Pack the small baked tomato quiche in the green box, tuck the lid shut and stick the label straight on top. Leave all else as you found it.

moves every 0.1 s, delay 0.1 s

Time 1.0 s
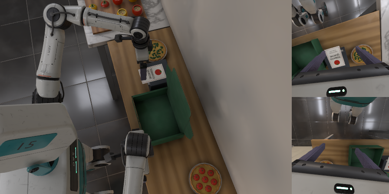C568 R492737287500600500486500599128e482682214 L492756396500600500486500599128e418689408

hold
R500498500 L500498500
R500493500e500493500 L500493500e500493500
R500487500e500486500 L500487500e500486500
R500481500e500481500 L500481500e500481500
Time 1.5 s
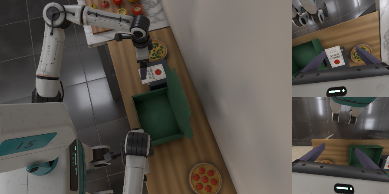C568 R492736287500600500486500599128e481681214 L492755396500600500486500599128e418688408

R500476500e499479500 L500476500e500479499
R500476500e499479501 L500476500e500479499
R500479500e500480500 L500479500e500480500
R500479500e500480500 L500479500e500479500
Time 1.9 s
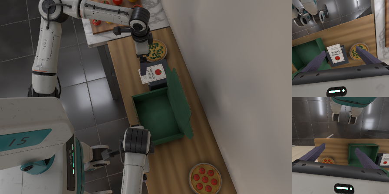C568 R492725287500600500486500599128e481672214 L492744396500600500486500599128e418679407

R500481500e500480500 L500481500e500480500
R500481500e500481500 L500481500e500481500
R500481500e500481500 L500481500e500481500
R500481500e500481500 L500481500e500481500
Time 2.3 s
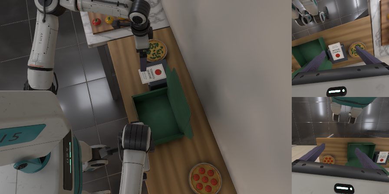C568 R492716287500600500486500599128e481663214 L493735396500600500486500599128e418670407

R500481500e500481500 L500481500e500481500
R500482500e500481500 L500482500e500481500
R500482500e500481500 L500482500e500481500
R500481500e500481500 L500482500e500481500
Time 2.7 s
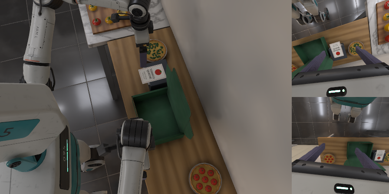C568 R492708287500600500486500599128e481654214 L493726396500600500486500599128e418661407

R500482500e501481500 L500482500e500481501
R500486500e502481499 L500486500e500482502
R500493500e501488499 L500493500e500489501
hold
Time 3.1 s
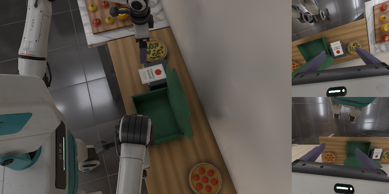C568 R492701287500600500486500599128e481646214 L493720396500600500486500599128e418653408

hold
hold
hold
hold
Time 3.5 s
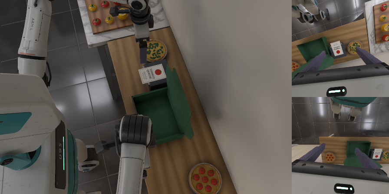C568 R492701287500600500486500599128e481645214 L492719396500600500486500599128e418652408

B496500505
B487500519
L498499501 B475499536
R497498501 B468499546
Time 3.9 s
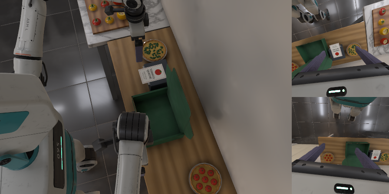C568 R489701290499600500482500598128e481645216 L485720399499600500482500598128e413652408

R497498501 B468499545
B477499532
B491499513
L504501499
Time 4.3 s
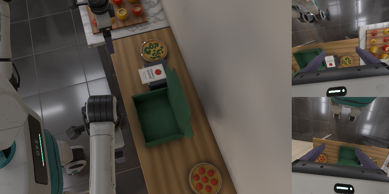C568 R474700299500600500471500596128e476645224 L457719406501600500471500596128e384652406

R504502499
L500500500
hold
R499499500
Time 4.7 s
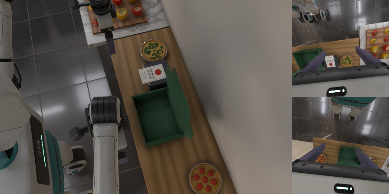C568 R476701298500600500471500596128e476645224 L460719405500600500471500596128e384652406

hold
hold
hold
hold
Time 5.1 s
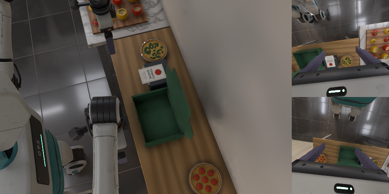C568 R476700298500600500471500596128e476645224 L459719405500600500471500596128e384652406

hold
L500500501500499499500
L500499502
L500498503500499498500
L500498504500498497500e493499500
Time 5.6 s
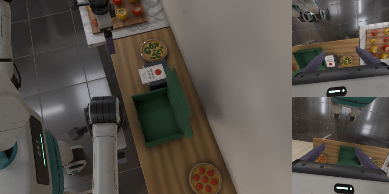C568 R476700298500600500471500596128e476645224 L459719405501600500470500596128e384652406

L500498505500497496500e491499500
L501496506499497495500e490500500
L501496507499497495500e489502501
L500497508499496495500e488503501
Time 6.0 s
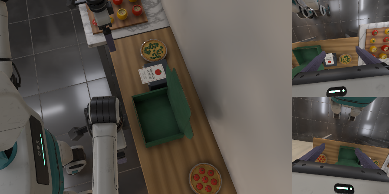C568 R476700298500600500471500596128e476645224 L460718408507600499467503594128e380652406

L501497508499495494500e486503501
L501496507499495493500e485503501
L502496507499496492500e484505502
L502496508498496491500e484507502
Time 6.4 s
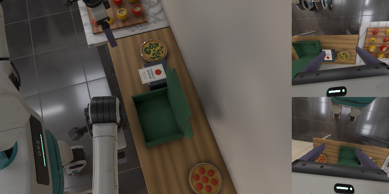C568 R476700298500600500471500596128e476645224 L460716411516599499461508592128e374654407

L503496508498495491500e484508502
L504495507497495491500e484508502
L505495507497495490500e483510502
L506495506497495489500e483512502
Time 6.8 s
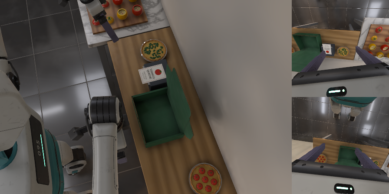C568 R476700298500600500471500596128e476645224 L461714414530595497456517588128e367657408

L507495504496495488500e483514502
L509495502495495488500e485515502
L511494501495496488500e487517503
L512493499495497488500e488518503
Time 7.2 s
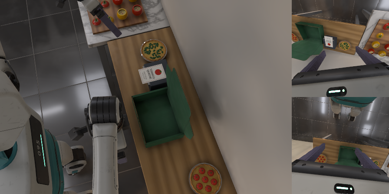C568 R476700298500600500471500596128e476645224 L465712416547588494454530583128e359663409

L514493496494497487500e490518503
L517492493493497486500e492521504
L519491491493498486500e494521504
L521491488493499486500e499524505
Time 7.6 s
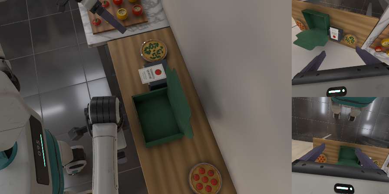C568 R476700298500600500471500596128e476645224 L471709415564576489458547578128e355672410

L525494483492500486500e501524505
L529499478492501486500e506524506
L531505473492502487500e511524507
L533509470493503488500e514522507
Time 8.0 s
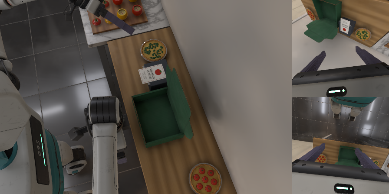C568 R476700298500600500471500596128e476645224 L482707407579559481469564571128e356683413

L534511469496503487500e517520506
L535507472502503483500e517518504
L534497477510503478500e516515504
Re500498500 L530482481517504474500e514508503
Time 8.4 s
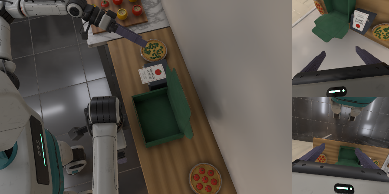C568 R476700298500600500471500596128e476645224 L495710396587543475485572568128e363692415

L524466483522504469500e512505502
Re499500500 L516451481528505464500e510503501
Re499499500 L504445475532506462500e507501501
Re499499500 L492440469534506461500e506499501
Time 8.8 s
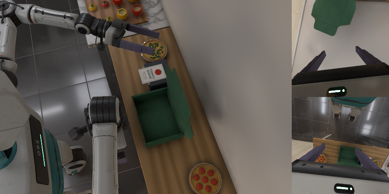C568 R476700298500600500471500596128e476644224 L508697386597505475520543588128e369695416

L481443463536507461500e506498502
L474451459537507463500e504498501
L470461457537506465500e504498501
L468473457537505466500e504497501
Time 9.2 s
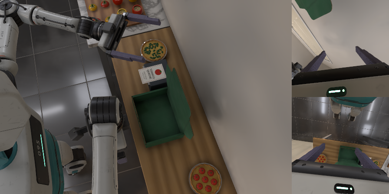C568 R476701298500600500471500596128e476645224 L502675372587471460536483592128e371695416

L468483460537505468500
L470492463538504469500
L472501467537503470500
L475509472536502471500
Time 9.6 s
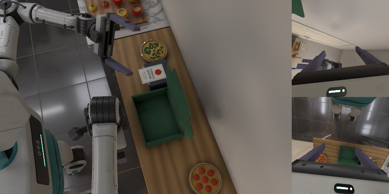C568 R476700298500600500471500596128e476644224 L487664352563464431512417554128e372693417

L479515477536502472500
L482521482536503473500
L485526486536503475500
L488530491535504476500
